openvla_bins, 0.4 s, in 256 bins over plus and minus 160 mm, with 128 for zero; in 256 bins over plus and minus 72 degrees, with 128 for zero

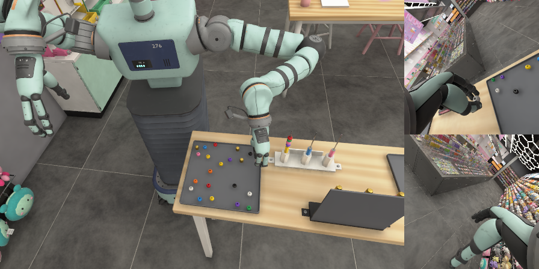R -291 -44 505, 9 62 78, -3 79 -62, 81, tips 13 -10 103, 18 89 104, 3 90 105. L 168 76 763, 9 62 78, -20 -76 62, 10, tips 12 -27 104, 20 -49 106, 6 -50 106. Base. Camera 1592, -9 -62 -78

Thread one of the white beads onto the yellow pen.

128 128 128 128 128 128 255 128 128 128 128 128 128 128 128 128 175 81 103 128 131 131 22 128 128 128 128 128 128 128 128 128 128 128 128
